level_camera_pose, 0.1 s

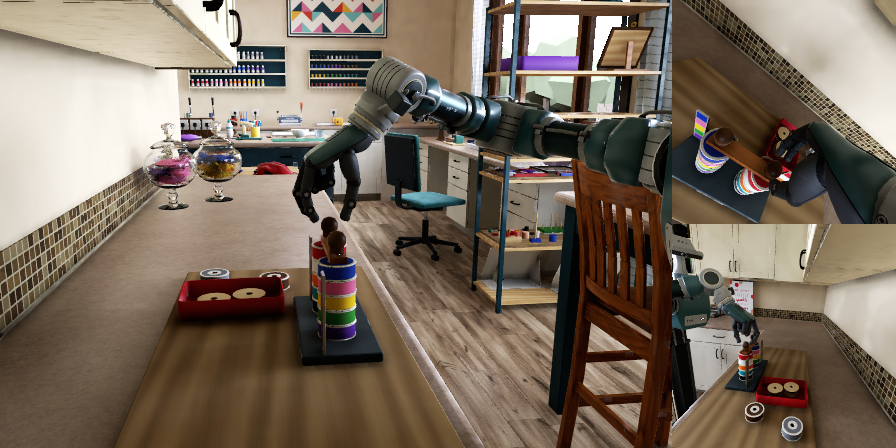R -11 180 884, -1 100 0, -99 -1 -13, 33, tips 15 22 125, 24 70 126, 6 70 126, -10 42 57, -22 41 52. Base. Camera 366, 0 22 98, 100 0 0
R497545471499600500401499487033t500500500i500500500m500500500r500500500l500500500 B500500500

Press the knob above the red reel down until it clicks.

R497542471491600496401490487042t500497500i500505500m500504500r500498506l501498505
